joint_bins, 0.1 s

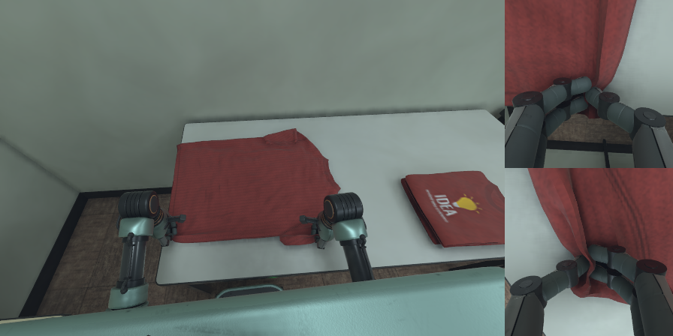R joints -19 4 124 4 -106 17, 307 -249 17, 0 0 -100, 97 -24 0, 0, tips 0 -7 143, 12 7 143, -12 7 144. L joints -8 4 115 4 -107 2, 364 253 16, 0 0 -100, -100 0 0, 0, tips 0 5 142, 12 -6 144, -12 -7 144. Torso joints 718. Base. Head -6 54. Camera 122 -7 710, 58 -6 -81, -10 -100 0

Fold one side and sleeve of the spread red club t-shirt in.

127 129 131 129 128 129 0 128 128 128 128 128 128 128 128 128 128 128 130 128 126 128 0 128 128 128 128 128 128 128 128 128 128 128 128 128 128 128
